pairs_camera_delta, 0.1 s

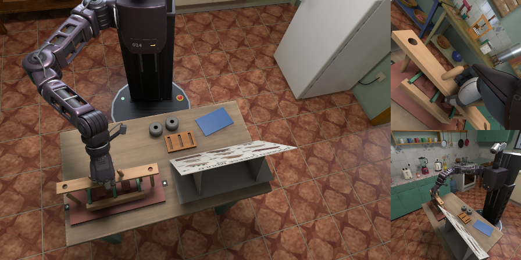R -267 148 812, -20 47 86, 31 86 -40, 29, tips 15 20 106, 17 62 106, 3 61 107, -8 34 56, -18 33 50. Base. Camera 986, 11 -45 -88

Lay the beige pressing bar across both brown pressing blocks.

position x=+3 y=+15 z=-1 rotation rx=-0.4 ry=-0.6 rz=-0.3 grip=-14 thumb thumb_x=+1 thumb_y=+25 thumb_z=-7 index index_x=+0 index_y=-12 index_z=-2 middle middle_x=+1 middle_y=-11 middle_z=-2 ring ring_x=+0 ring_y=+0 ring_z=+0 little little_x=+0 little_y=+0 little_z=+0
